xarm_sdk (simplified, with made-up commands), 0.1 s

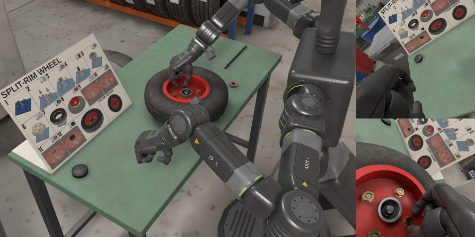R 487 -44 82, 0 0 -100, 82 57 0, 11, tips 10 26 124, 15 62 125, 6 44 74, -10 40 66, -21 39 60. L 373 421 170, 1 0 -100, -100 0 -1, 9, tips 18 -30 106, 18 -65 108, 6 -43 74, -10 -40 66, -22 -39 59. Base. Camera 41 1039 940, 29 -69 -66, -92 -39 0
right.set_servo_cartesian([487.1, -44.4, 81.7, -180.0, 0.1, 124.8])
right.set_gripper_position(100)
right.move_thumb(10.0, 26.3, 124.4)
right.move_index(15.5, 61.7, 124.9)
right.move_middle(6.3, 43.7, 74.1)
right.move_ring(-9.8, 40.1, 66.1)
right.move_little(-21.3, 39.3, 59.9)
left.set_servo_cartesian([372.8, 421.0, 169.7, -179.7, 0.1, -90.0])
left.set_gripper_position(84)
left.move_thumb(17.6, -29.5, 106.2)
left.move_index(17.9, -64.6, 107.7)
left.move_middle(6.4, -43.3, 74.0)
left.move_ring(-9.8, -40.4, 66.2)
left.move_little(-21.5, -38.8, 59.4)
base.move(0.0, 0.0, 0.0)

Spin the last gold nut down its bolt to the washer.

right.set_servo_cartesian([479.5, -35.2, 82.0, -180.1, -0.1, 124.9])
right.set_gripper_position(0)
right.move_thumb(15.7, 30.5, 124.1)
right.move_index(15.5, 63.0, 125.8)
right.move_middle(6.8, 43.8, 74.0)
right.move_ring(-9.9, 40.2, 66.0)
right.move_little(-21.1, 38.8, 59.5)
left.set_servo_cartesian([372.4, 420.8, 169.1, -179.7, 0.0, -90.0])
left.set_gripper_position(85)
left.move_thumb(17.5, -29.9, 106.3)
left.move_index(17.9, -63.7, 107.7)
left.move_middle(6.4, -43.3, 74.2)
left.move_ring(-9.9, -40.3, 65.6)
left.move_little(-21.5, -39.0, 58.7)
base.move(0.0, 0.1, 0.0)
